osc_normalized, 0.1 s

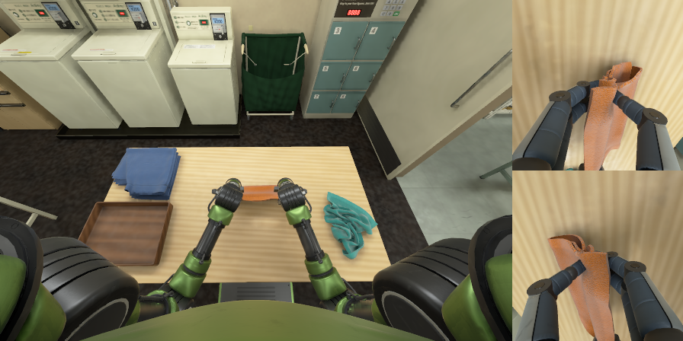R 452 -118 882, 9 0 -100, -100 2 -9, 6, tips 0 -23 144, 12 1 145, -12 -1 146. L 451 91 883, 9 0 -100, 100 1 9, 7, tips 0 23 144, 12 -2 146, -12 -1 146. Base. Head 0 57. Camera 118 1 1656, 53 0 -85, 0 -100 0

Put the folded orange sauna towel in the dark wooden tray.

[0.002, 0.001, 0.007, 0.000, 0.000, 0.000, 1.00, 0.000, 0.000, 0.000, 0.000, 0.000, 0.000, 0.000, 0.000, 0.000, 0.005, 0.002, 0.006, 0.000, 0.000, 0.000, 0.99, 0.000, 0.000, 0.000, 0.000, 0.000, 0.000, 0.000, 0.000, 0.000, 0.000, 0.000, 0.000, 0.000, 0.000]
